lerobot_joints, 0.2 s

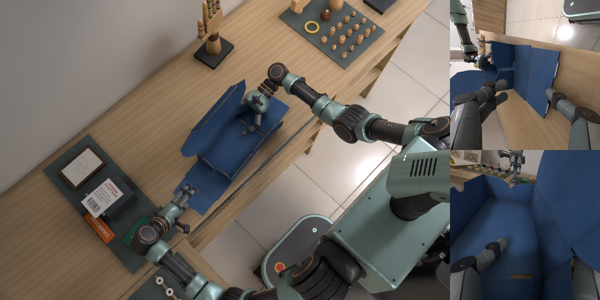R joints 36 2 46 67 -88 -22, 591 -44 23, 0 91 -41, 97 11 23, 59, tips 0 -36 144, 12 41 146, -12 38 147. L joints 14 32 80 87 -89 -82, 513 261 49, 15 -82 -56, -11 55 -83, 61, tips 0 42 145, 12 -36 147, -12 -36 146. Torso joints 682. Base. Camera 158 432 1402, 27 -26 -93, -71 -71 -1
{"right_j1.pos": 36.4, "right_j2.pos": 2.1, "right_j3.pos": 45.8, "right_j4.pos": 67.4, "right_j5.pos": -88.4, "right_j6.pos": -22.4, "right_grip.pos": 47, "right_thumb_x.pos": 0.0, "right_thumb_y.pos": -36.2, "right_thumb_z.pos": 144.5, "right_index_x.pos": 11.5, "right_index_y.pos": 41.1, "right_index_z.pos": 146.2, "right_middle_x.pos": -11.5, "right_middle_y.pos": 38.2, "right_middle_z.pos": 146.5, "left_j1.pos": 13.9, "left_j2.pos": 31.9, "left_j3.pos": 80.1, "left_j4.pos": 86.8, "left_j5.pos": -88.7, "left_j6.pos": -82.1, "left_grip.pos": 48, "left_thumb_x.pos": 0.0, "left_thumb_y.pos": 41.8, "left_thumb_z.pos": 145.4, "left_index_x.pos": 11.5, "left_index_y.pos": -35.9, "left_index_z.pos": 146.7, "left_middle_x.pos": -11.5, "left_middle_y.pos": -36.1, "left_middle_z.pos": 146.4, "t1.pos": 682.4, "forward.pos": 0.0, "left.pos": 0.0, "turn_left.pos": 0.0}

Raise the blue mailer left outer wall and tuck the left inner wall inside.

{"right_j1.pos": 35.8, "right_j2.pos": 1.8, "right_j3.pos": 44.5, "right_j4.pos": 66.6, "right_j5.pos": -86.8, "right_j6.pos": -24.9, "right_grip.pos": 48, "right_thumb_x.pos": 0.0, "right_thumb_y.pos": -40.1, "right_thumb_z.pos": 145.4, "right_index_x.pos": 11.5, "right_index_y.pos": 38.0, "right_index_z.pos": 146.2, "right_middle_x.pos": -11.5, "right_middle_y.pos": 38.4, "right_middle_z.pos": 146.5, "left_j1.pos": 14.5, "left_j2.pos": 31.7, "left_j3.pos": 83.1, "left_j4.pos": 87.3, "left_j5.pos": -89.3, "left_j6.pos": -78.5, "left_grip.pos": 38, "left_thumb_x.pos": 0.0, "left_thumb_y.pos": 37.7, "left_thumb_z.pos": 145.1, "left_index_x.pos": 11.5, "left_index_y.pos": -36.7, "left_index_z.pos": 146.7, "left_middle_x.pos": -11.5, "left_middle_y.pos": -36.4, "left_middle_z.pos": 146.3, "t1.pos": 681.3, "forward.pos": 0.0, "left.pos": 0.0, "turn_left.pos": 0.0}
